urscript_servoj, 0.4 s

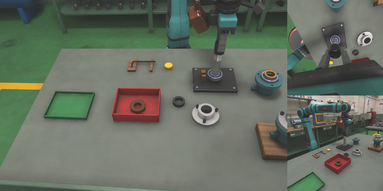R joints -20 -15 107 0 88 106, 475 150 163, 0 0 -100, 100 7 0, 33. Camera 1178 55 662, -67 -16 -73, -16 98 -7
servoj([-0.3478, -0.2618, 1.8746, 0.0008, 1.5292, 1.8535])
rq_move(179)

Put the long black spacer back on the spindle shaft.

servoj([-0.3459, -0.2621, 1.9600, 0.0007, 1.4437, 1.8515])
rq_move(255)
